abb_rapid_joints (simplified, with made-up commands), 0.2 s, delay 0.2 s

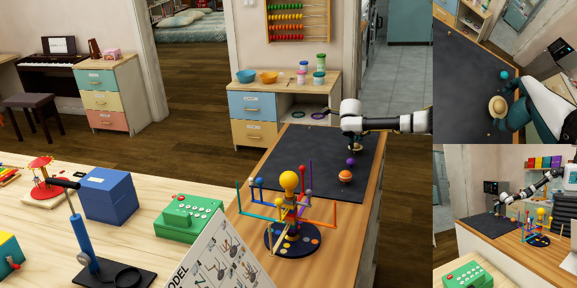R joints 12 48 64 8 -92 102, 295 -717 62, -2 -3 -100, -50 -86 3, 62, tips 15 8 124, 24 85 126, 7 86 125, -10 40 66, -21 39 60. Torso joints 443. Base. Camera 612 786 894, 15 -87 -46, -99 -10 -13
MoveAbsJ [11.5,48.1,63.9,8.0,-92.0,102.4], v10, fine, tool0;
g_MoveTo 62.3;
Set_thumb [14.9,8.0,124.1];
Set_index [23.6,84.7,125.7];
Set_middle [6.8,85.9,125.0];
Set_ring [-9.6,40.3,65.6];
Set_little [-21.0,38.8,59.9];
Set_torso [442.5];
Set_base [0.0,0.0,0.0];

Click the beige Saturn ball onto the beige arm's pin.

MoveAbsJ [13.4,44.7,57.5,4.3,-86.8,102.4], v150, fine, tool0;
g_MoveTo 62.5;
Set_thumb [14.9,7.3,124.3];
Set_index [23.6,84.9,125.7];
Set_ring [-9.6,40.3,64.8];
Set_little [-20.8,38.7,60.0];
